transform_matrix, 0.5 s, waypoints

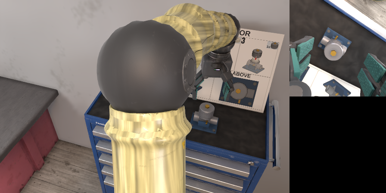R 742 -323 173, 0 0 -100, -6 100 0, 90. Base. Camera 67 -205 762, 73 11 -68, 13 -99 -1
matrix: -0.998 -0.059 -0.002 0.742 -0.059 0.998 0.002 -0.323 0.002 0.002 -1.000 0.173; gripper: 0.090
base: 0.000 0.000 0.000

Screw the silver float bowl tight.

matrix: -0.998 -0.059 -0.007 0.741 -0.059 0.998 0.003 -0.323 0.007 0.004 -1.000 0.174
